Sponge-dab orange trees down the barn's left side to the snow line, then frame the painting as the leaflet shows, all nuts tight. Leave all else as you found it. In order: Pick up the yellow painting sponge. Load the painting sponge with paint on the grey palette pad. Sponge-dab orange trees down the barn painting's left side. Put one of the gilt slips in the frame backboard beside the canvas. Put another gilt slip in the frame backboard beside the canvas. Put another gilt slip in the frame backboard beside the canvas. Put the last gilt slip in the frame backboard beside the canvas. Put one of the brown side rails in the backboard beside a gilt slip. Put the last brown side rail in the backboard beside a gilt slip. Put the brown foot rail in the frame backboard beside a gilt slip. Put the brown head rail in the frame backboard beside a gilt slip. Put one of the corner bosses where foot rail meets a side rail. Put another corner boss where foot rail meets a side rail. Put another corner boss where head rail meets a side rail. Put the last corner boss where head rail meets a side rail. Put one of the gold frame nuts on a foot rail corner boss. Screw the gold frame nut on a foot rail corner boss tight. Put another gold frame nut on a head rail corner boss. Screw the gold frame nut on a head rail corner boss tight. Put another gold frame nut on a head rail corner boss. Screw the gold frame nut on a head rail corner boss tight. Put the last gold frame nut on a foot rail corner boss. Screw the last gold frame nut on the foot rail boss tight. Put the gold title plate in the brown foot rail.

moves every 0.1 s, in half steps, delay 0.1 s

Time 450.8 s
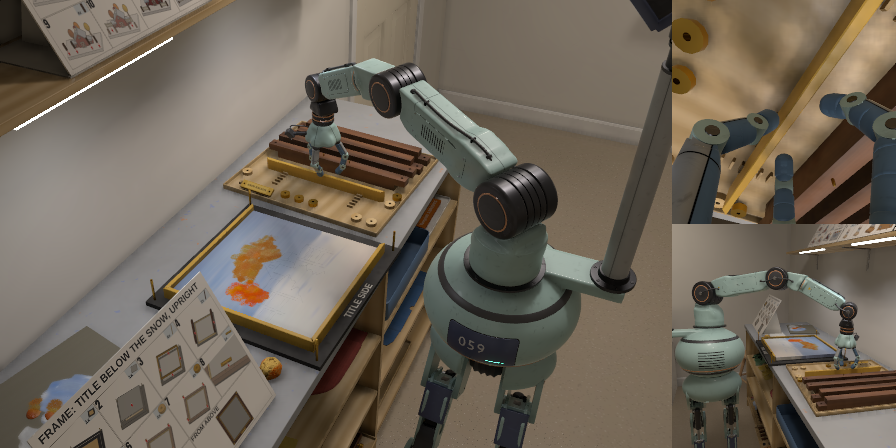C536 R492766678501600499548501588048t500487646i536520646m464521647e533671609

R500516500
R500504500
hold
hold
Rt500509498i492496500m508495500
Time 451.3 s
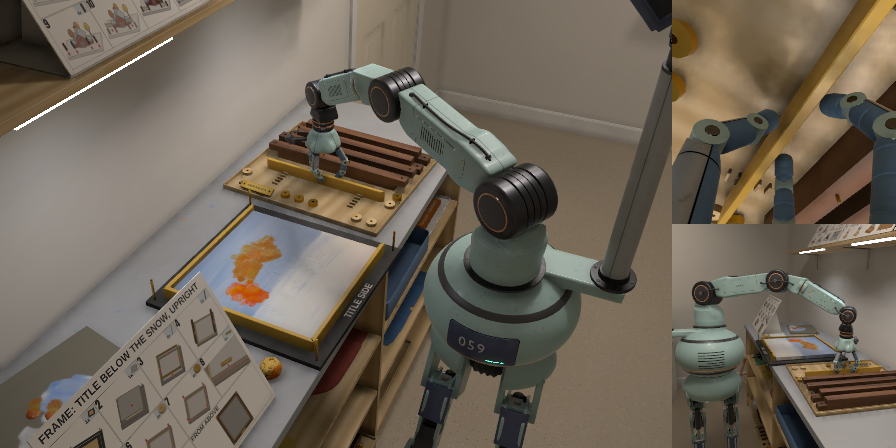C536 R491769678501600499548500588048t500487646i536520646m464521647e533674609

hold
hold
Rt500503499m503498499
Rt500505498i497497500m504497499
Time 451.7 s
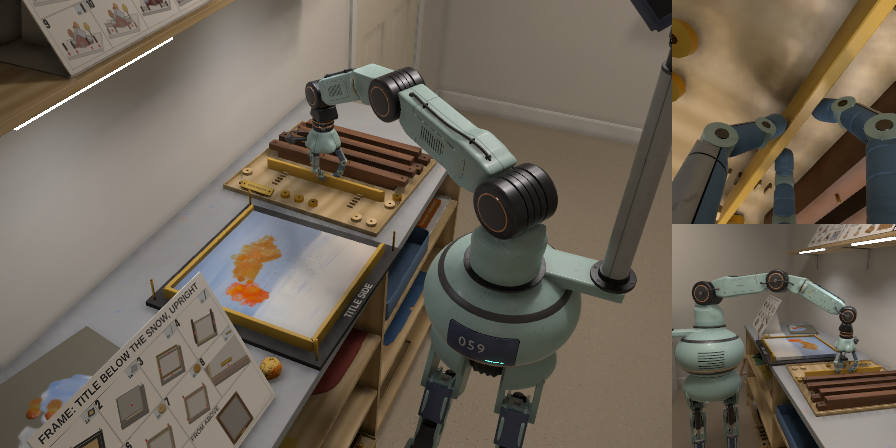C536 R492769678501600499548500588033t500494645i529517646m471517647e533674609

Rt500506498i496496501m505496499
Rt500507497i495495500
Ri495494499m504495498
Rt500506497m503494498
Ri497493497m502493498
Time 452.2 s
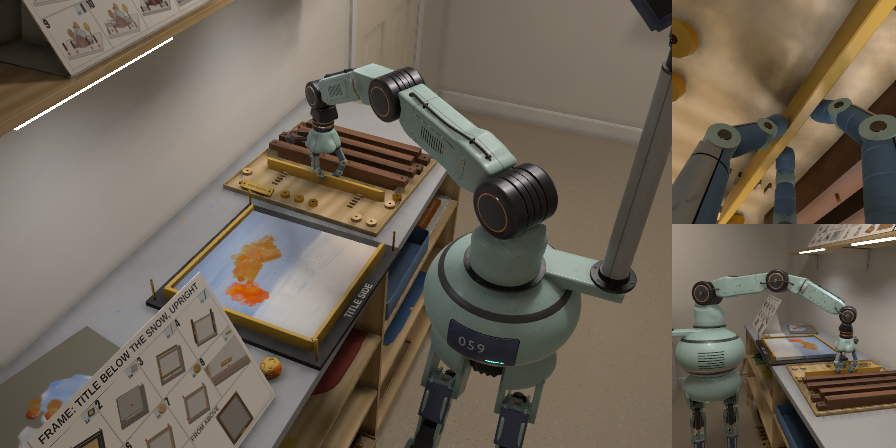C536 R491769678501600499548500588029t500495645i527517648m474517646e533674609

hold
hold
R500474500
R499444498
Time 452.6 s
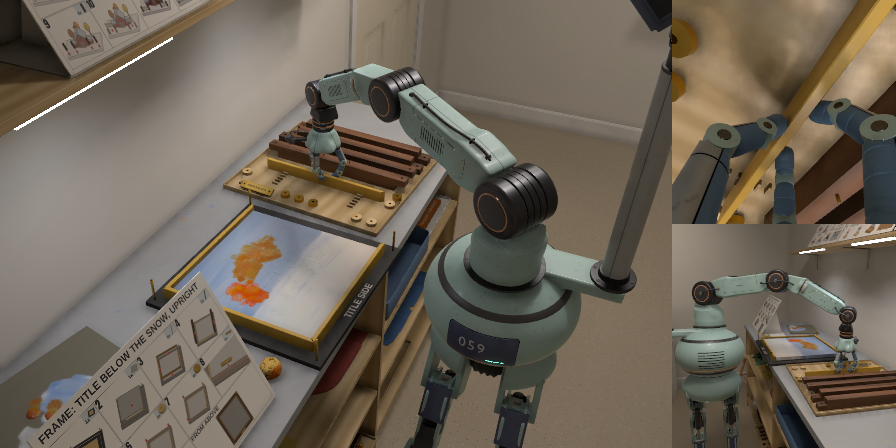C536 R491769678501600499548500588028t500494646i526516646m474516646e533674609

R501412493
R498398480
R495420446
R492452408500498500500
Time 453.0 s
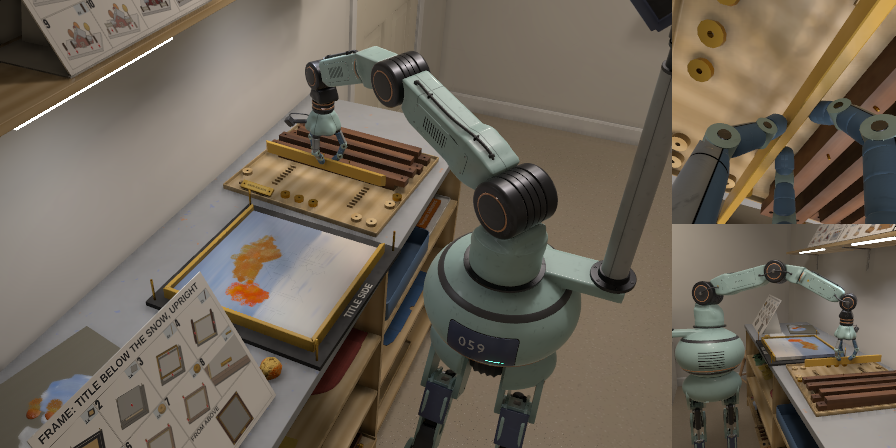C536 R491752676500600500548500588028t500494646i526516646m474516646e534661606

R490480389
R489496382499498498500
R490504380
R491504381
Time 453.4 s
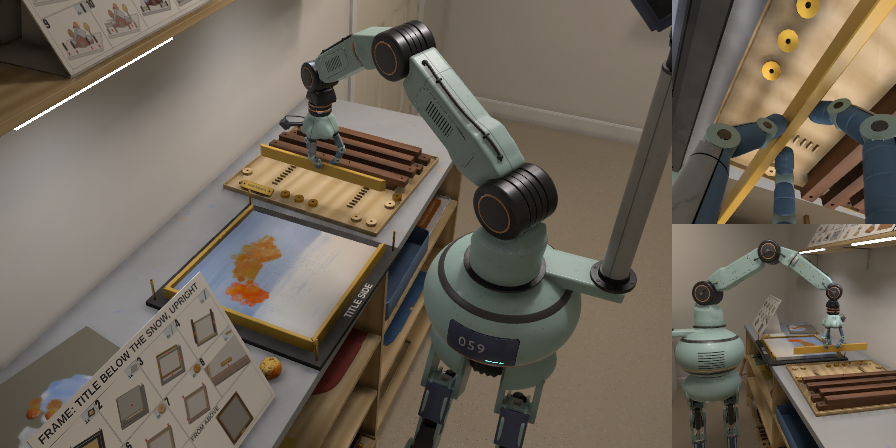C536 R490746653500600500547500588028t500494646i526516646m474516646e533640591

R492504383498498501500
R491502386
R492502408499498498500
R494502432
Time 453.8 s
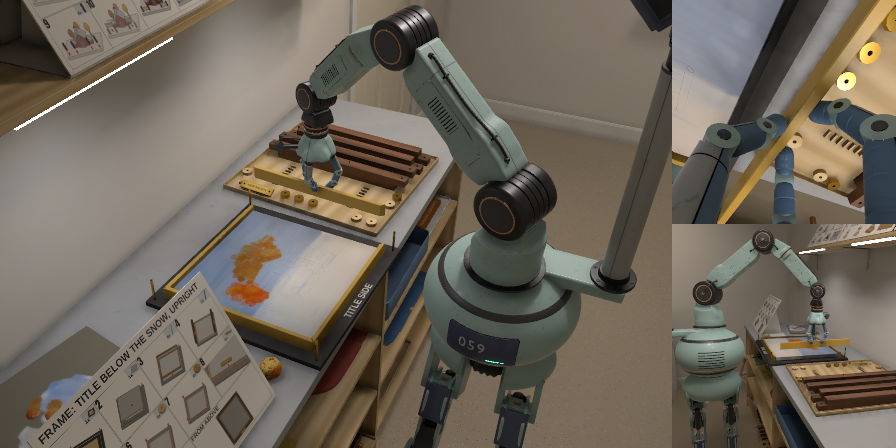C536 R488747627500600500546500589028t500494646i526516646m474516646e531628577

R497502465
hold
hold
hold
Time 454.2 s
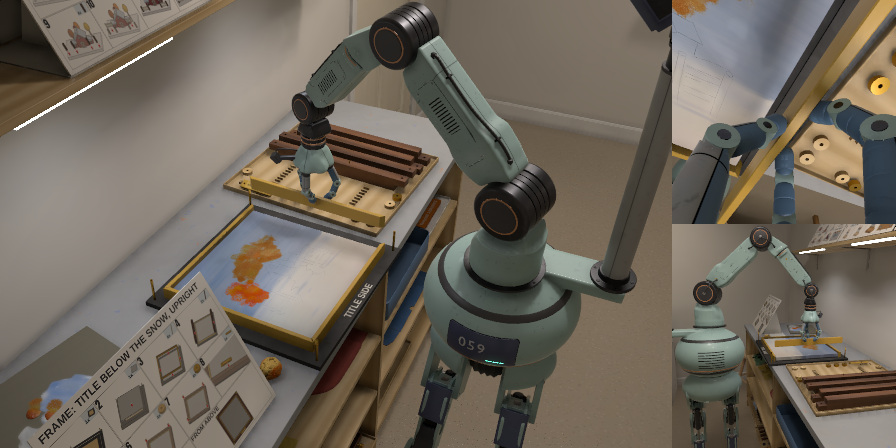C536 R487748618501600500545499589028t500494646i526516646m474516646e530626571

R503520505496500500500
R503544510495500498500
R504564511495500498500
R503574510495498498500
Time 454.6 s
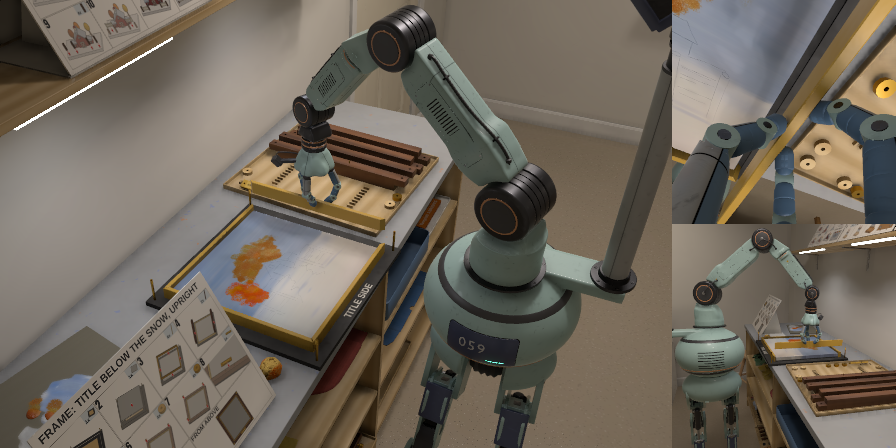C536 R487752618501600498545501589028t500494646i526516646m474516646e529629574

R501560506
R503542501
R502526499
R500518500
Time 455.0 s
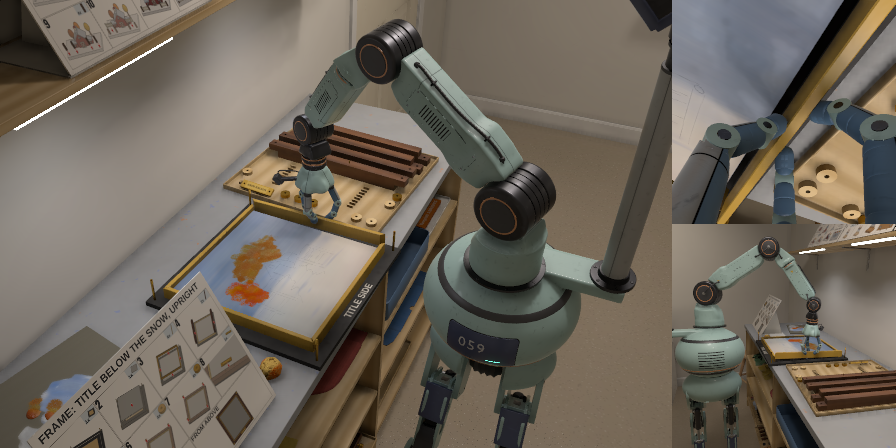C536 R488765620502600495544503590028t500494646i526516646m474516646e524637580

R500510500
hold
hold
R500498500498500501500
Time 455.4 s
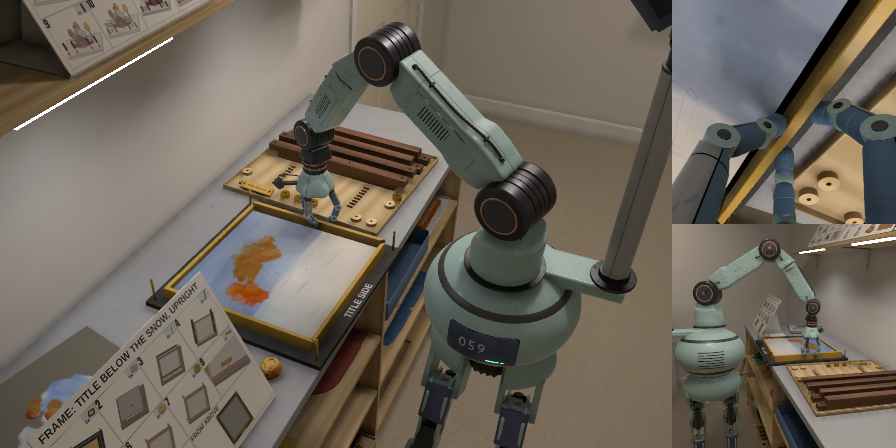C536 R488767620502600495544503590028t500494646i526516646m474516646e524639581

R500494500497500502500
R500494500490500506500
R500496500483500507500
R499500498485500506500
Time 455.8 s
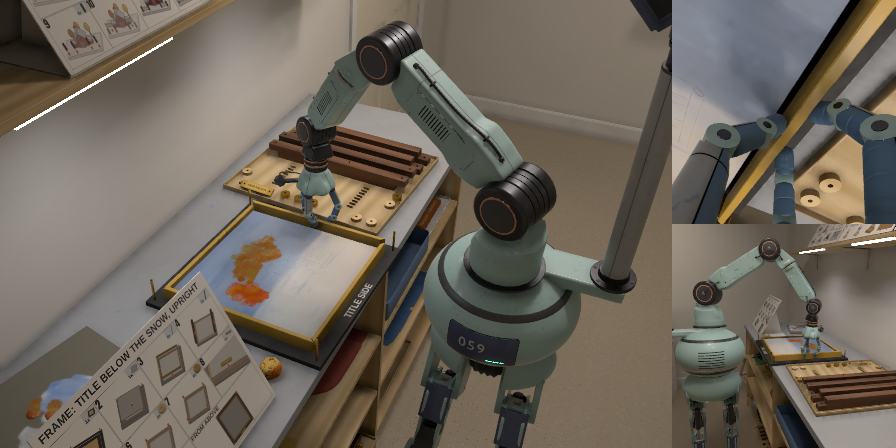C536 R488766619499599488544511589028t500494646i526516646m474516646e525639583

R498502497490500506500
R499502498
R500504500
R502504499
